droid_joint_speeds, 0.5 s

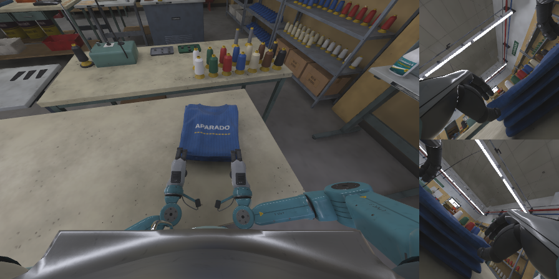R joints 39 29 -107 104 -66 -99 111, 400 -100 91, 84 -1 -54, 54 -1 84, 32, tips 15 23 124, 21 70 125, 4 70 125. L joints -1 25 -56 104 -93 -58 105, 406 106 90, 84 -1 -54, -54 1 -84, 31, tips 15 -24 124, 21 -70 126, 4 -70 125. Torso joints 366. Base. Head 0 54. Camera 121 0 612, 58 0 -81, 0 -100 0

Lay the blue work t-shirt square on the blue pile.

[-0.01, 0.00, 0.00, 0.02, -0.02, -0.01, -0.01, 0.67, 0.000, 0.000, 0.000, 0.000, 0.000, 0.000, 0.000, 0.000, 0.000, -0.02, 0.01, -0.01, 0.02, -0.01, -0.01, 0.00, 0.68, 0.000, 0.000, 0.000, 0.000, 0.000, 0.000, 0.000, 0.000, 0.000, 0.000, 0.000, 0.000, 0.000, 0.00, 0.00]
